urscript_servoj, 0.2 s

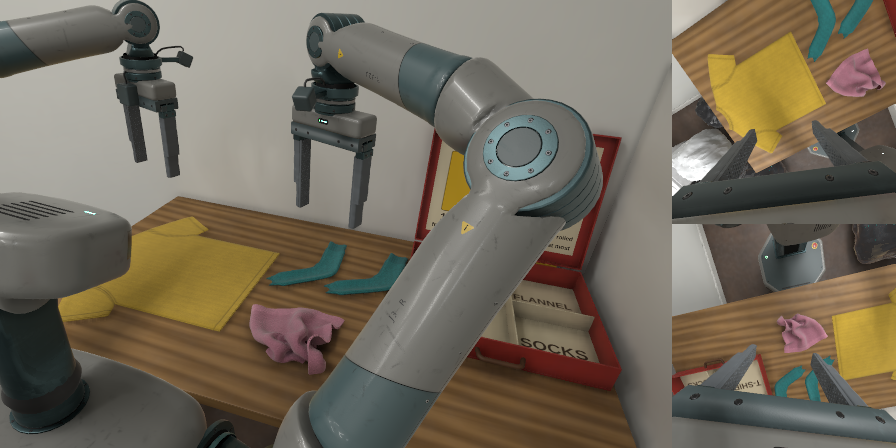R joints 156 28 -119 93 -35 98 -107, 461 -163 333, -1 0 -100, 35 94 -1, 100. L joints 149 31 -118 84 136 -103 25, 530 224 326, 0 0 -100, -35 -94 -1, 101. Torso joints 456. Base. Camera -151 -340 651, 85 22 -48, 29 -96 6
servoj([2.7188, 0.4859, -2.0824, 1.6197, -0.6089, 1.7067, -1.8617]) # right
rq_move(55) # right
servoj([2.5959, 0.5448, -2.0668, 1.4627, 2.3802, -1.7908, 0.4336]) # left
rq_move(53) # left
set_torso([0.456])
set_base([0.000, 0.000, 0.0000])

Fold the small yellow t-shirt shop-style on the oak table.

servoj([2.6962, 0.4074, -2.0689, 1.6409, -0.5886, 1.6209, -1.6378]) # right
rq_move(69) # right
servoj([2.6047, 0.6586, -2.0426, 1.6036, 2.3497, -1.7898, 0.3245]) # left
rq_move(67) # left
set_base([0.000, 0.000, 0.0002])
